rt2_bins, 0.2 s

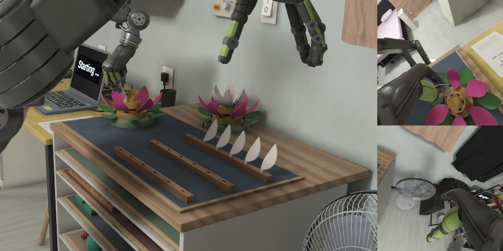R 421 -379 387, 0 -1 -100, 100 0 0, 96, tips 15 -12 123, 21 106 124, 4 106 125, -13 107 122, -28 104 102. L 252 539 130, 19 16 -97, 88 42 24, 0, tips 15 -40 124, 23 -53 125, 7 -51 125, -10 -43 56, -22 -42 51. Base. Camera 199 -1031 493, 17 94 -29, 99 -17 4

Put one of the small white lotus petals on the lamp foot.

0 128 128 128 128 128 128 0 128 128 128 128 128 128 128 128 128 128 128 128 128 128 128 128 128 125 128 128 128 255 128 128 128 128 128 128 128 128 128 128 128 128 128 128 128 128 128 128
